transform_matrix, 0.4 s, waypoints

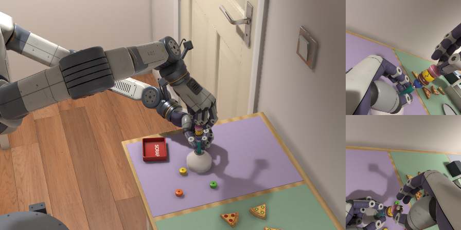R 601 -270 967, 0 0 -100, 67 -74 0, 22, tips 15 29 125, 23 65 126, 6 65 125, -10 41 66, -22 39 59. L 602 -263 876, -20 -96 -21, -98 20 -1, 6, tips 15 -35 125, 24 -56 126, 6 -57 125, -10 -43 56, -22 -42 51. Camera 179 -1392 1973, 23 74 -63, 95 -30 -1
right matrix: 0.738 0.675 0.004 0.601 0.675 -0.738 0.002 -0.270 0.004 0.001 -1.000 0.967; gripper: 0.022; thumb: 0.015 0.029 0.125; index: 0.023 0.065 0.126; middle: 0.006 0.065 0.125; ring: -0.010 0.041 0.066; little: -0.022 0.039 0.059
left matrix: -0.047 -0.980 -0.195 0.602 -0.202 0.201 -0.959 -0.263 0.978 -0.005 -0.207 0.876; gripper: 0.006; thumb: 0.015 -0.035 0.125; index: 0.024 -0.056 0.126; middle: 0.006 -0.057 0.125; ring: -0.010 -0.043 0.056; little: -0.022 -0.042 0.051

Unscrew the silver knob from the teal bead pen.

right matrix: 0.970 0.244 0.002 0.600 0.244 -0.970 0.005 -0.270 0.003 -0.004 -1.000 0.965; index: 0.023 0.066 0.126; middle: 0.007 0.066 0.125; ring: -0.010 0.041 0.065; little: -0.021 0.039 0.058
left matrix: -0.047 -0.979 -0.196 0.602 -0.202 0.201 -0.958 -0.263 0.978 -0.006 -0.207 0.876; gripper: 0.000; thumb: 0.016 -0.053 0.119; index: 0.022 -0.045 0.121; middle: 0.006 -0.049 0.122; ring: -0.011 -0.043 0.056
